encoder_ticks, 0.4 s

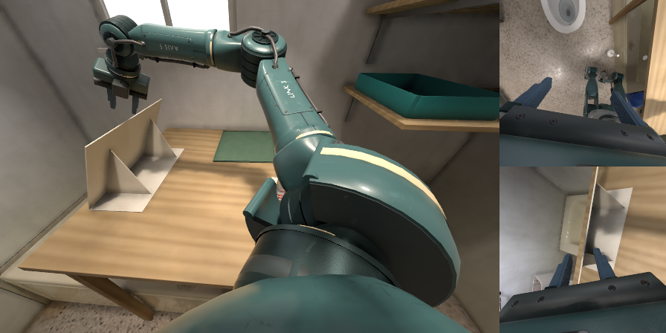R joints 125 45 -118 73 -81 62 71, 652 -330 1139, 60 1 -80, -56 -70 -44, 40. L joints -5 125 37 118 -45 96 -136, 307 281 1163, 0 0 -100, 0 -100 0, 110. Torso joints 364. Base. Head -61 38. Camera 72 -75 1304, 39 -69 -61, -87 -49 0
3474,2555,708,2874,1126,2750,2860,40,1987,3469,2474,3387,1534,3144,499,110,364,0,0,2048,1360,2479

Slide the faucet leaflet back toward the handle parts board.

3504,2496,635,2899,979,2740,3141,40,1987,3469,2474,3387,1534,3143,499,110,364,0,0,2048,1360,2479
